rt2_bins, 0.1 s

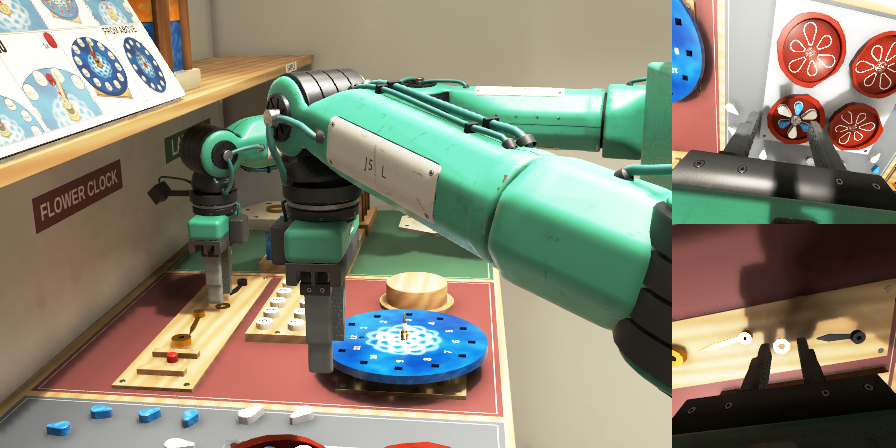R 746 -60 29, 0 -1 -100, -1 -100 1, 32. L 509 352 137, 0 0 -100, 0 100 0, 60. Base. Camera 381 1021 435, 17 -95 -26, -99 -16 -3

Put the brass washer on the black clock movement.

0 128 128 128 128 128 128 180 128 128 128 127 129 129 116 128 128 128
